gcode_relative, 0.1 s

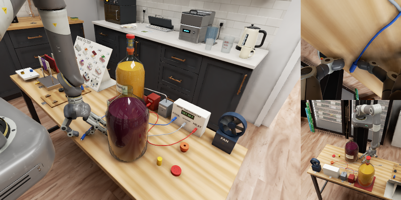R 387 185 5, -12 -15 -98, 65 -76 4, 28, tips 0 -27 158, 30 125 157, 0 25 160, -30 124 157. Base. Camera 53 -359 610, 72 40 -56, 52 -85 6

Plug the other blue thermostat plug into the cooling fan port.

G91 G1 X-0.8 Y3.2 Z0.0 A0.0 B0.2 C-2.2 S28.3
